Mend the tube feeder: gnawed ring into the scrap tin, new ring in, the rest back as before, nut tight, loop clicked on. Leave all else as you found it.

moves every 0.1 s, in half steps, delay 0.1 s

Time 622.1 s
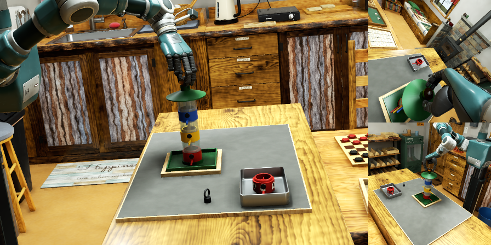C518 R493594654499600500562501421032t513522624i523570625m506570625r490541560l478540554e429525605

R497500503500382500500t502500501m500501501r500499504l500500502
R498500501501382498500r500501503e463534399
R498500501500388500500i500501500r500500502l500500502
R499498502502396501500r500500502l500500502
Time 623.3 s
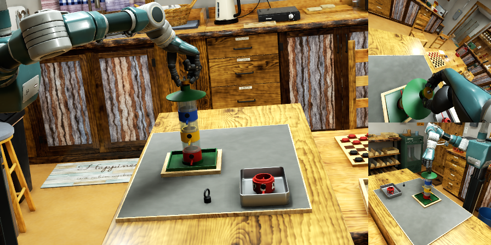C518 R493594654499600500582501557024t515527624i523567625m506565625r490540563l479539557e420541576

R499498504498522499500t501516496m500493498r500500497l501501498e499480510
R499498504498544499500i499493498r500500497l500500498
R497498503498570499500t502517495r500500497l500500498
R497498503498588499500t503516496l500500498
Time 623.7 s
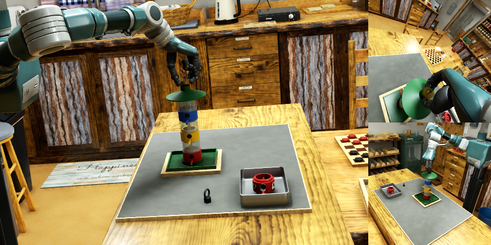C518 R493594654499600500592501539023t514527624i524566625m506565625r490540560l479540555e420536579

R499498504498602499500t503514497i499495499m500495498r500501497l500501498e520446570
R499500504500612500500t503512497l500501498
R499498504500618500500t502511497i499496499m500496498
R499500504500620500500t502509498i500497499m500497499r499501499l500501499e538476610
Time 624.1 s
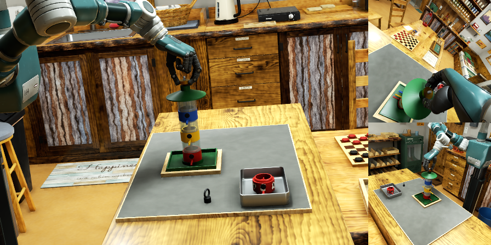C518 R493594654499600500598501479023t514527624i524566625m506565625r491541557l479540552e423528590

R499500502498620501500t502508498
R499498502498620501500t503510498r499502499
R499500502499620502500t504512498m500496499
R499500502499622502500t504512497i499496499
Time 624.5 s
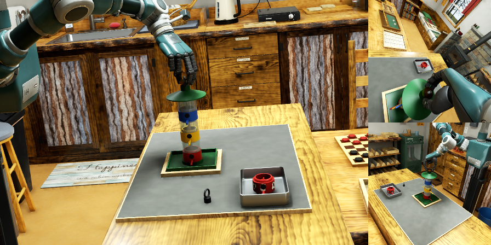C518 R493594654499600500542501409024t514527624i524566625m506566625r490542556l478541551e432527615

R499500502499610502500t502506499i499498500m500498500
R499500502499586502500t500499500i500499500m500500499r500499500
Ri500501500m500501500
R498500501500492500500t501498500i500501500m500501500
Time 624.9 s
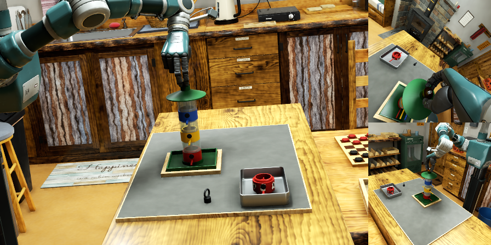C518 R493594654499600500480500402025t513526625i524567625m506567625r490542556l478541551e437532625

R496500501500444500500t501498500i500503500m500502500e485472473
R496498501500408500500t501497500i500503500m500502500
R496498501500388500500m500502500
R498498501500380500500m500502500r500500503l500499502
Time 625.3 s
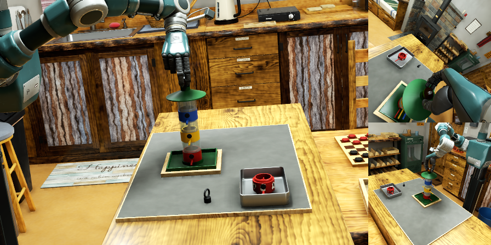C518 R493594654499600500508500400030t514523625i524569625m506569625r490541556l478541551e434528621

R498500501500380500500r500499504l500499503
R497500503500382500500i500501500m500501500r500499507l501497504e463498399
R497500503502382501500t501500500l501499505
R497498503502382501500r500500504
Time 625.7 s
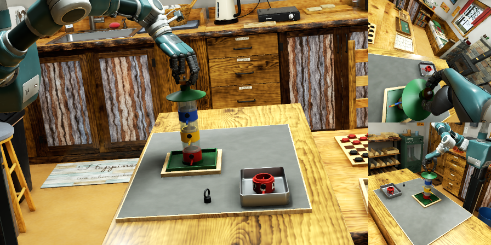C518 R493594654499600499585501447034t514522625i524571625m506571625r490540562l478539555e425525597

R498500501502386501500r500500502l500501503
R499500502501392498500r500500502l500500502e474548420
R499500502502402499500t500504500i500498500m500497500
R499498502502418499500t500506500i500496500m500495500
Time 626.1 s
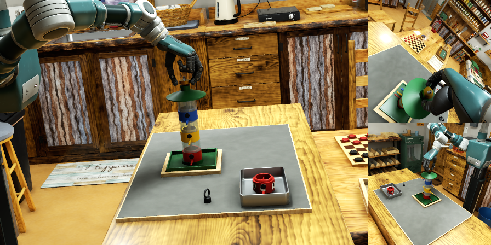C518 R493594654499600499597501523034t515522625i524571625m506571625r490540565l478539559e420534580

R500500500502444501500
R499500502500490500500t500501499i500501500m500500499
R499500504500536500500t500511497i499497499m500496498r500500499l501500499
R498500506500572500500t501520494i499492498m500492497r500500497l501500497e505452536
